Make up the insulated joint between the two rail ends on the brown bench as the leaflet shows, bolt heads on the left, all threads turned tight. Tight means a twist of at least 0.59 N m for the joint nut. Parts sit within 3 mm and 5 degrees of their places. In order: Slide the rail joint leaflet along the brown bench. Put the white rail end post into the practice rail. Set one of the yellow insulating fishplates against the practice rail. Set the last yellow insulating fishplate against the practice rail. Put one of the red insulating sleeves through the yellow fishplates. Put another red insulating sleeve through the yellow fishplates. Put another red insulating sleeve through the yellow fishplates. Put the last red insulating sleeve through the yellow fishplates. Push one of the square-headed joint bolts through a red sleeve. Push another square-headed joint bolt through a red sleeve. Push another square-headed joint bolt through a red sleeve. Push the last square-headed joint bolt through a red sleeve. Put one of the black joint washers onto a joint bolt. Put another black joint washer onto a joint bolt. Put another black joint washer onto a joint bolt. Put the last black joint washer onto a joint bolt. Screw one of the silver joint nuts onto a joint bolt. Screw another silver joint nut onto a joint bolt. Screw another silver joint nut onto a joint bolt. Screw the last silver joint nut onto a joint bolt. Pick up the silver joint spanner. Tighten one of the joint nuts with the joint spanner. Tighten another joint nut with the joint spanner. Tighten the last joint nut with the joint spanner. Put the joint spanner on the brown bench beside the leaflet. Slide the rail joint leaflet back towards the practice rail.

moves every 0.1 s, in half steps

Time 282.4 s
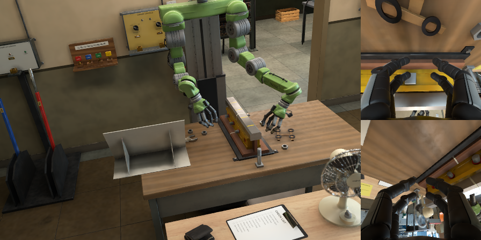C529 R517732643541589480558491581020t518482646i518518647m482518646r482482646e480700729 L598759660444582488517497401046t518531647i518469647m482470647r482531647e594692733

B547542502
B550544502
B549543502
R495498506500500500500 L496496504 B546540502
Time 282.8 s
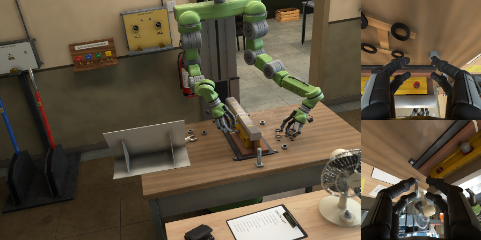C529 R540733626541589481557492582020t518482646i518518647m482518646r482482646e501700713 L621760642443582488517498402046t518531647i518469647m482470647r482531647e615692717

B540535502
B533529501
B524521501
B514512501
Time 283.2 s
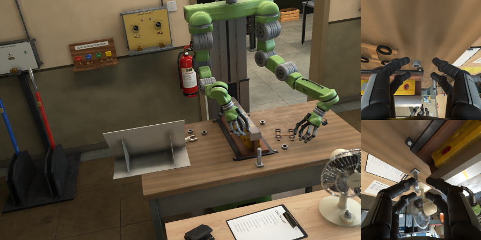C529 R554733615541589481557492582020t518482646i518518647m482518646r482482646e515700702 L634760632443582488517498402046t518531647i518469647m482470647r482531647e629692706

hold
hold
hold
hold
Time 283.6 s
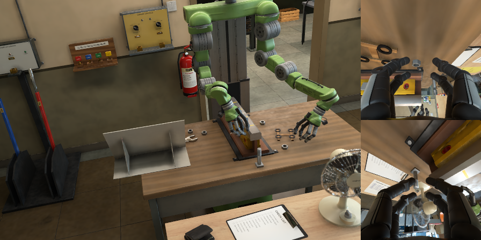C529 R553732616541589481557492582020t518482646i518518647m482518646r482482646e517700700 L634759633444582488517497402046t518531647i518469647m482470647r482531647e630692705

hold
hold
hold
hold
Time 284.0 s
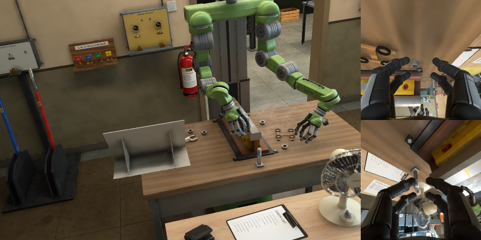C529 R554733615541589481557491582020t518482646i518518647m482518646r482482646e517700700 L635760632443582488518498402046t518531647i518469647m482470647r482531647e631692705

hold
hold
R486500499502506502500 L471496489500500502500
R473504493504512502500 L444494472500500504500
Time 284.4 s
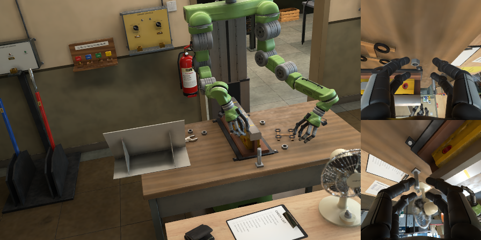C529 R552733615540590481559491580020t518482646i518518647m482518646r482482646e517700700 L631759631443581488518497402046t518531647i518469647m482470647r482531647e630692705

R457506490505520507500 L418490458499502506500
R447508489509530509500 L403488450499502508500
R441506488509538511500 L395488449499502512500
R441506488509542511500 L395488449499502514500
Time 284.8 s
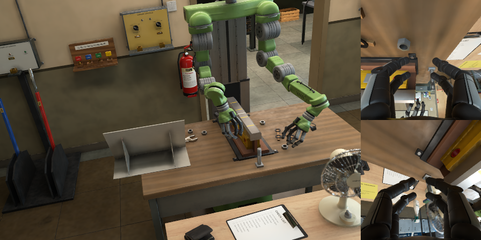C529 R541734612530593478575491565020t518482646i518518647m482518646r482482646e516699699 L611757620438577489516499401046t518531647i518469647m482469647r482531647e625692700

R443508490509544511500 L395486449499502514500
R445508490507544513500 L395486447499502514500
R445508488505546513500 L395486447499502514500
R445508488503544510500e500496496 L395488447499500512500e471500453
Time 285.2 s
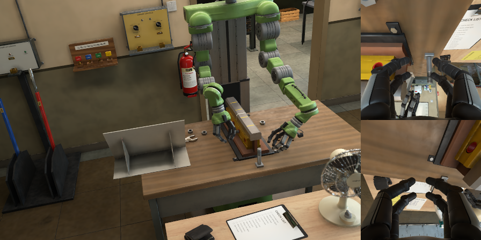C529 R530736609515596476593495538020t518482646i518518647m482518646r482482646e515699699 L590754609431571490514500401046t518531647i518469647m482469647r482531647e620690691

R445506488503540510500 L397490449499500510500
R447506491501532508500 L402494452499500508500
R459504492499522506500 L431512465497500506500
R470506495500514504500 L463534484
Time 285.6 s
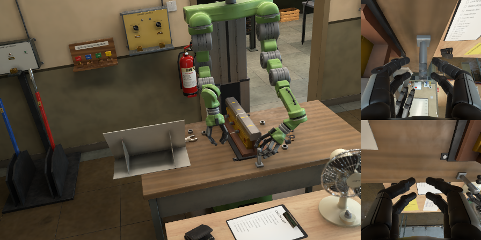C529 R519738607506597475598499518020t518482646i518518647m482518646r482482646e514698698 L572756601427568491513501401046t518531647i518469647m482469647r482531647e614689681

R486500499 L488530497
L500512502
hold
hold
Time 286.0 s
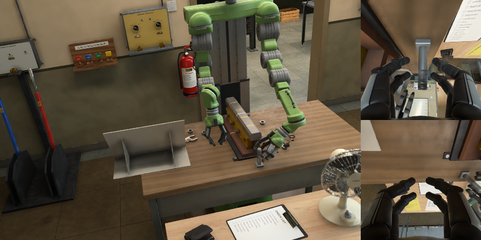C529 R518738607505597474599500516020t518482646i518518647m482518646r482482646e514698698 L572759600427568490514500401046t518531647i518469647m482469647r482531647e614690680

hold
hold
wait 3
R502498502 L502498502
hold
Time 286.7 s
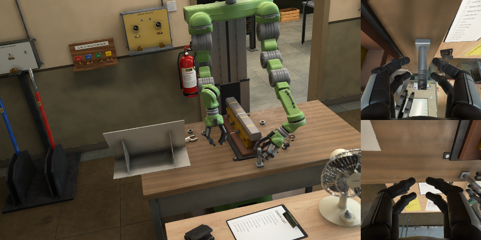C529 R518738607505597474599500517020t518482646i518518647m482518646r482482646e514698697 L572759600427568490514500401046t518531647i518469647m482469647r482531647e614690680

R502500502500502500500
hold
hold
L508514501500498500500
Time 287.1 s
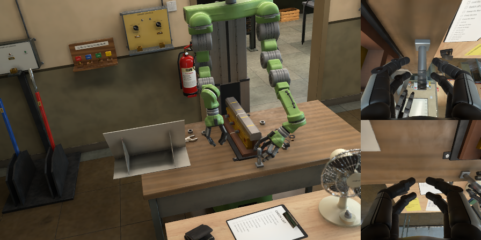C529 R519738607504597474599500516020t518482646i518518647m482518646r482482646e514698697 L572759600427568490514500401046t518531647i518469647m482469647r482531647e614690680

L516530500500496498500
L516536502
L510532501
L504530502
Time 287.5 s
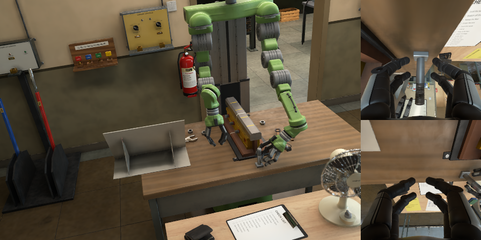C529 R519738607504597474599500516020t518482646i518518647m482518646r482482646e514698697 L575766600428568489515500401046t518531647i518469647m482469647r482531647e615691677

L502526502
L500514504
hold
hold
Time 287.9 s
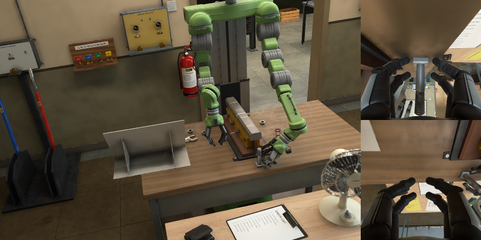C529 R519738607504597474599500516020t518482646i518518647m482518646r482482646e514698698 L575769600428568489516500401046t518531647i518469647m482469647r482531647e615691676

Lt500497500i500503500m500503500r500497500
Lt500491500i500509500m500509500r500492500
Lt500488500i500512500m500512500r500488500
Lt500488500i500512500m500512500r500488500
